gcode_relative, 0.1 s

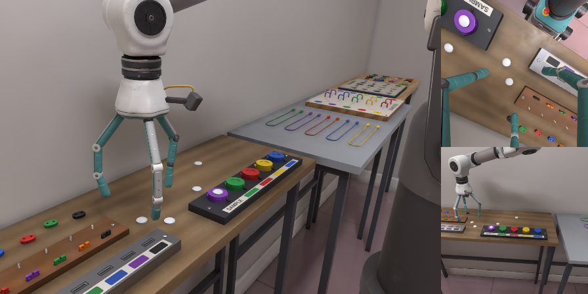R 437 -68 64, 0 0 -100, -1 100 0, 115, tips 0 -61 200, 56 33 200, -56 33 200. Base. Camera 21 338 374, 51 -78 -35, -82 -56 6

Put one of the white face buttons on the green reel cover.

G91 G1 X2.1 Y-0.9 Z0.0 A0.0 B0.0 C0.0 S95.2
M100 (thumb) 0.0 4.2 0.0
M100 (index) -3.5 -2.2 0.0
M100 (middle) 3.0 -2.2 0.0
